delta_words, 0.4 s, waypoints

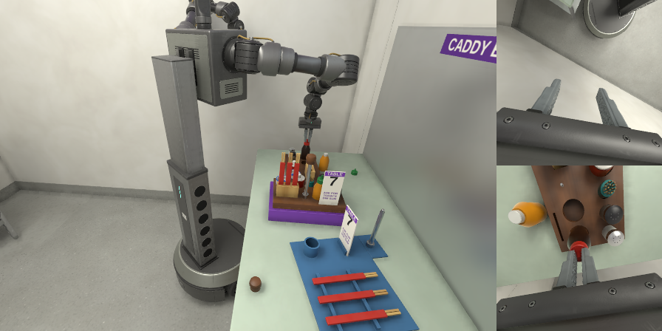R 325 544 1191, 0 100 -1, -100 0 9, 10. L -69 223 1544, 0 100 0, -98 0 -19, 60. Base. Camera 1507, 0 51 86, 100 0 0

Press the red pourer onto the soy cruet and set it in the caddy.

R down 10 tipaway 0 close 10 L right 0 B500500500
